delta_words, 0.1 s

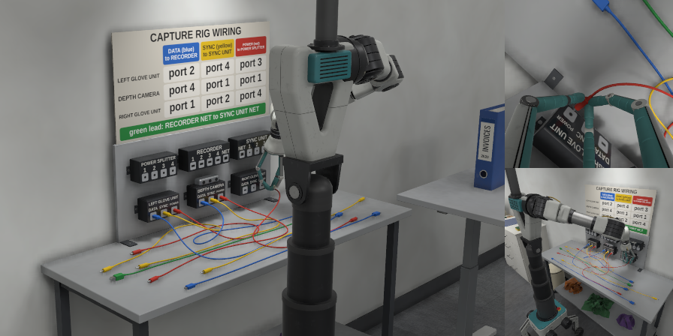R 68 762 2579, -11 97 23, -52 14 -84, 4, tips 0 -14 198, 3 4 196, -6 4 197. Base. Camera 843, 0 26 97, 100 -1 0

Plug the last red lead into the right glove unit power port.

R left 4 up 1 away 4 ccw 1 tipleft 1 open 12t500519493i482488490m523482487 B500500500
